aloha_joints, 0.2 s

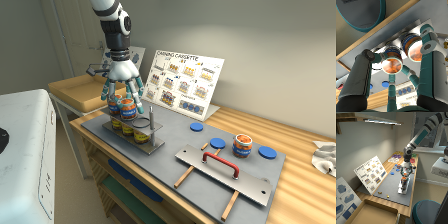R joints -46 22 121 0 38 20, 373 321 987, 0 0 -100, 90 43 0, 46, tips 0 -30 147, 94 -31 143, 18 25 147, -18 25 147, -102 -33 139. Torso joints 753. Base. Camera 227 -247 1252, 43 76 -48, 87 -49 -1
[-0.796, 0.376, 2.105, -0.001, 0.658, 0.349, 0.29, 0.000, -0.030, 0.147, 0.094, -0.031, 0.143, 0.018, 0.025, 0.147, -0.018, 0.025, 0.147, -0.102, -0.033, 0.139, 0.753, 0.000, 0.000, 0.000]

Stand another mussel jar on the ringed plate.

[-0.796, 0.382, 2.105, -0.001, 0.650, 0.348, 0.20, 0.000, -0.023, 0.145, 0.094, -0.031, 0.143, 0.014, 0.019, 0.144, -0.015, 0.020, 0.145, -0.102, -0.033, 0.138, 0.753, 0.000, 0.000, 0.000]
